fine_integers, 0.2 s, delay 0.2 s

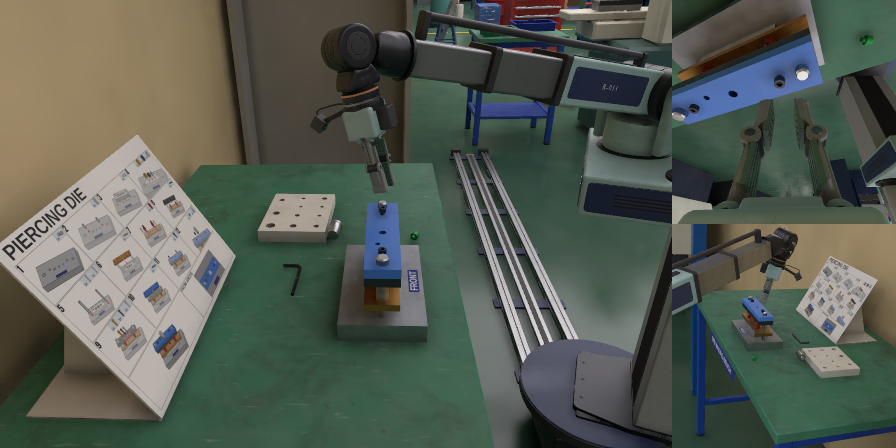R 469 550 191, -26 1 -96, 0 -100 -1, 20. Base. Camera 175 1352 556, 39 -80 -46, -91 -42 -4
46914,54974,19125,-31060,15,4166,2002,0,0,0

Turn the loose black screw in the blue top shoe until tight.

46817,55120,19032,-30177,-9740,1714,2002,0,2,0
